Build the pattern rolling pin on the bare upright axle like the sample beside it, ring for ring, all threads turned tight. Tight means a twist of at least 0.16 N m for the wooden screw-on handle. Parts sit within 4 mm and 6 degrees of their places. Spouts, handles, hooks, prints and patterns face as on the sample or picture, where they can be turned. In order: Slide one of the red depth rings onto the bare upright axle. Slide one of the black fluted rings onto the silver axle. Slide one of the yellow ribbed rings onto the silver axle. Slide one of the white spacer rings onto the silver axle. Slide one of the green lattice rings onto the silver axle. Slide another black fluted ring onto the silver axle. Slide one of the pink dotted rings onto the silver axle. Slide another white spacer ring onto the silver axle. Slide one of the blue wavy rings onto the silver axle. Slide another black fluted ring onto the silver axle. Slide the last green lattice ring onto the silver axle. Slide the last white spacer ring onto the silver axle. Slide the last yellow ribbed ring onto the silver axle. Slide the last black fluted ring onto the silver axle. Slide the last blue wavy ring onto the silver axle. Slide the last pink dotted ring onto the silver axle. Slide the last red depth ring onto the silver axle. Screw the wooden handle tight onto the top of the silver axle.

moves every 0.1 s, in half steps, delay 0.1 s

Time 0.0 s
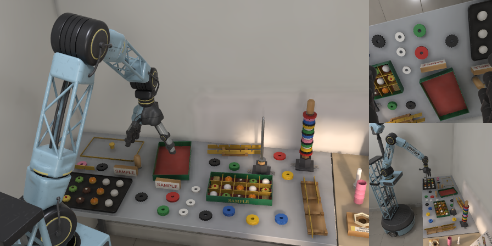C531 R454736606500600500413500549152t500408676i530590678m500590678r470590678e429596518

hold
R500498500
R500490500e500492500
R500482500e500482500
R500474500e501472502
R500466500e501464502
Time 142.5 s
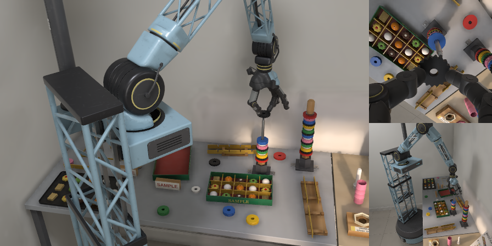C531 R567727648500600500588500547028t500482676i530595676m500533678r470597676e535561593

R504526526500488500500
R502528514500490500500
R500526504
R498526499
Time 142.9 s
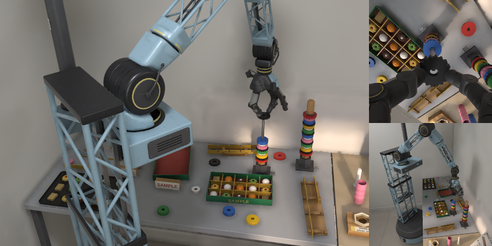C531 R568733652500600500585500553028t500482676i530595676m500533678r470597676e537566596

R500528500
R500536500
R500546500
R501560498
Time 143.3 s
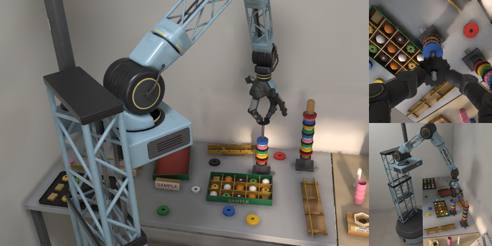C531 R568740652500600500585500553028t500482676i530595676m500533678r470597676e539571599

R501570498
R500570500
R499564502
R498546499
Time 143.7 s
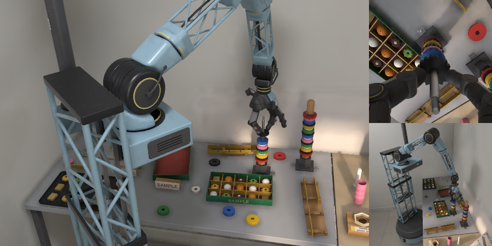C531 R568755652500600500585500553028t500482676i530595676m500532678r470597676e542581605

R500528500
R500512500
hold
hold
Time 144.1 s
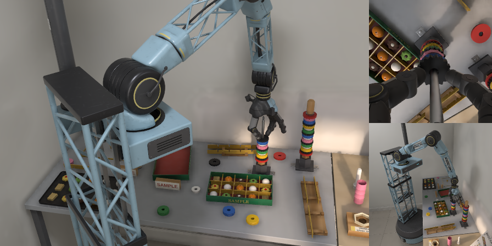C531 R568760652500600500585500553028t500481676i530595676m500532678r470597676e543587608

R502498501
R504498502t500501499i500507496m500491498r500507496
R505496503t500488500i500520488m500499499r500519488
R503496503t500491500i500521487m500494500r500521487
R496492509t500488500i500516490m500500501r500518488
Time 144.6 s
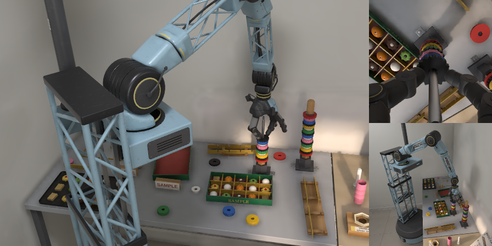C531 R568760653500600500585500553028t500479676i530602673m500530677r470603672e543587608

R485490519t500490500i500513490m500504501r500512490
R462486529t500489500i500509492m500508500
R439486536t500488500m500511500r500504496
R418488526t500490500m500510500
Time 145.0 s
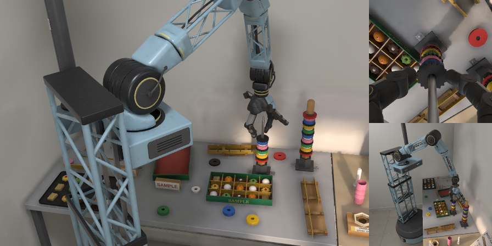C531 R565758657500600500585500553043t500466676i530621659m500532678r470620661e540585610

R402494512t500493500
R396502492i500501500m500503500
R397510475
R403514462r500505496
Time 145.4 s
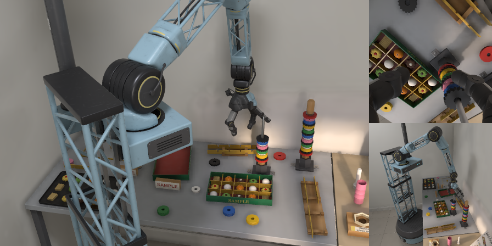C531 R544757659500600500585500553061t500457676i530625656m500542678r470621661e527580619

R404516454
R410520448499502502500
R412522442r500501499
R416524439
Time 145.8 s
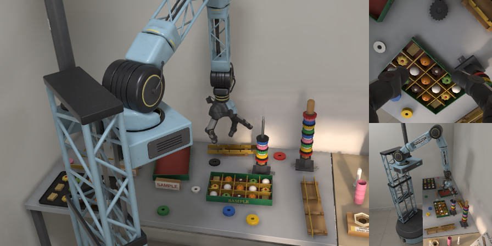C531 R524760650500600500585500552062t500456676i530625657m500542678r470625657e515578627

R417524436500500500500
R418526434
R421528433e439528542
R423530432e438536544
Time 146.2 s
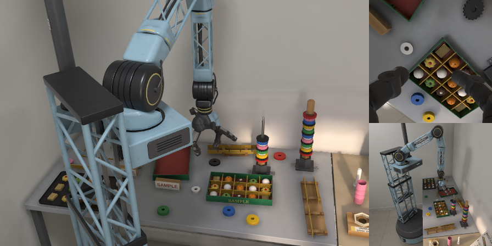C531 R505766636500600500585500552062t500456676i530625657m500542678r470625657e502581635

R424532430e440544545
R426534431e442552544
R427536429e441560543
R427538429499502502500e441568541
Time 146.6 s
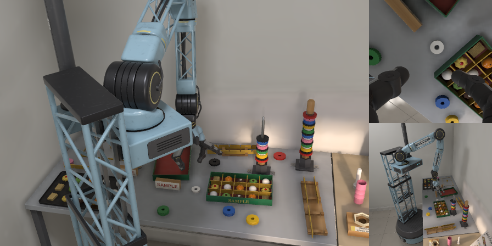C531 R489773621500600500585500552062t500456676i530625657m500542678r470625657e489590645

R429540430
R430542433
R431546435
R436546442
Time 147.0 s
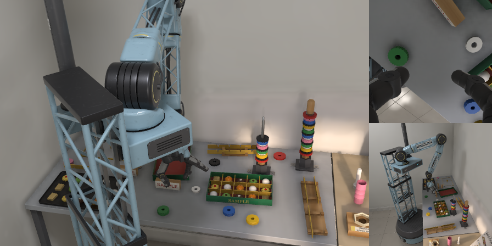C531 R473781606500600500586500551062t500456676i530625657m500542678r470625657e476607654

R445542453e442582520
R462532467e455560512
R477522483e478538505
R490510493e496518500
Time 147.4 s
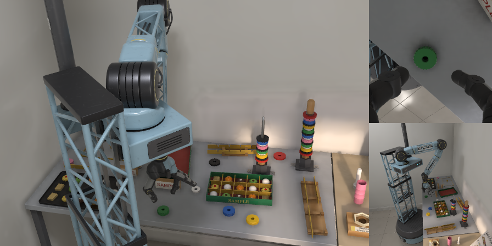C531 R462789596500600500586500551062t500456676i530625657m500542678r470625657e464624658

Re498504499
hold
hold
R500508500t500502500m500498500
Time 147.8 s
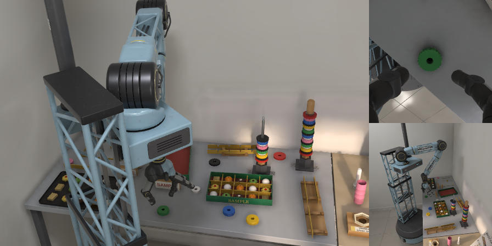C531 R460791594500600500586500551062t500456676i530625657m500542678r470625657e463626658

R500520500i500499500m500496500r500499501
R501536498t500506499i500497503m500491498r500496503
R503550499t500501500i500500499m500498500r500500499
R502552501m500502500r500501499
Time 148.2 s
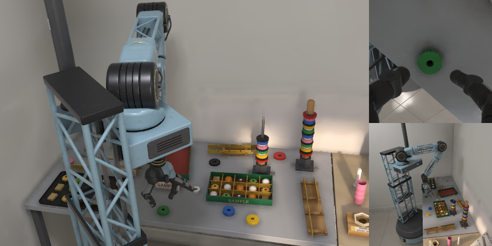C531 R460796594500600500586500551056t500458676i530623658m500538678r470623658e463630659

R500544500t500501500m500500501
R501530498t500505500m500496500
R501518498
R501508498t500505500m500495500
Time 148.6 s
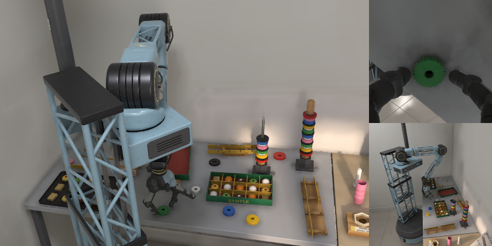C531 R460805594500600500586500551053t500460676i530619662m500536678r470625657e464640659

Rt500505500m500495500
Rt500501500m500500501
Rt500502499i500505496m500496499r500499501
Rt500505499i500501499m500491498r500494505
Rt500507498i500496503m500487496r500493506
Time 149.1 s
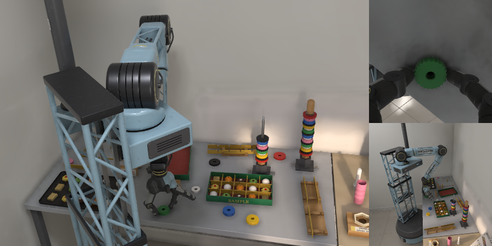C531 R461806594500600500586500551047t500464676i530620662m500534679r470624657e464641659

Ri500492506r500492506
R502492501t500509498i500493505m500488497r500492506
R504480502i500496502r500492506
R509466504501502498500r500492505
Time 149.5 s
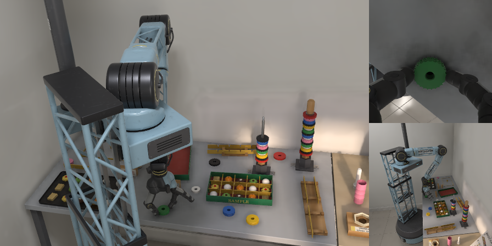C531 R461806594500600500586500551044t500464676i530609669m500532678r470616664e464641659

R516456508500504500500i500502499r500492505
R517462510500504500500r500492505e517454497
R515474507500504500500r500492505e512468497
R505488503i500502498r500492505e507484499
